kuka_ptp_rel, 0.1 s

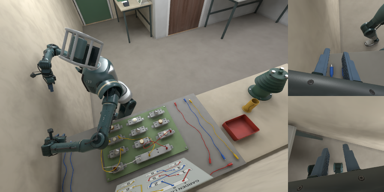R joints 118 60 -89 132 95 -90 -114, 385 -198 275, 42 4 -91, 11 -99 0, 30. L joints 80 48 -82 85 126 -72 80, 495 140 135, -13 -70 -70, -81 48 -33, 27. Torso joints 369. Base. Camera 167 822 1005, -32 -50 -80, -77 63 -9

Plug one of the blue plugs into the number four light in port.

R: PTP_REL {A1 0.01, A2 0.07, A3 0.01, A4 0.04, A5 0.01, A6 0.01, A7 -0.02}
L: PTP_REL {A1 -1.43, A2 -0.32, A3 -0.61, A4 -3.25, A5 1.25, A6 -1.67, A7 1.41}
